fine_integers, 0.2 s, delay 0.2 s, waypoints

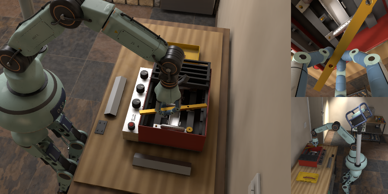R 573 -69 1027, -2 -5 -100, 38 -93 4, 11, tips 0 -20 147, 8 7 143, -6 7 144. Base. Camera 634 -758 1954, -12 62 -77, 98 20 0
57254,-6868,102710,30376,5918,-464,1092,0,-1973,14687,843,709,14326,-607,749,14417,0,0,0

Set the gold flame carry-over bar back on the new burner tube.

57368,-6756,102805,28304,11458,-1197,0,0,-906,14212,537,153,14040,-170,-96,14021,-31,-22,3
